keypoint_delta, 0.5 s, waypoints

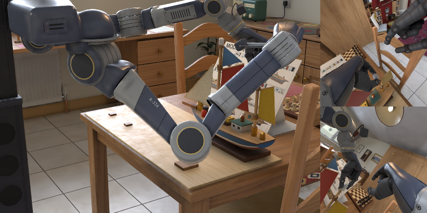R 338 277 1300, 24 65 73, 21 -76 61, 12, tips 15 28 124, 15 66 125, 7 43 74, -10 40 66, -22 39 59. L 297 356 1377, 8 95 -31, -96 -1 -28, 4, tips 15 -33 124, 16 -61 126, 7 -44 67, -10 -41 59, -21 -40 54. Base. Camera 651, 0 32 95, 100 1 0

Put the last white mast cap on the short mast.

R500500500501497503499504498t500500500i500500500m499500500r500500500l500500500 L499501502504500502496500499t500495499i501506498m500500500r501500501l501501501 B500500500
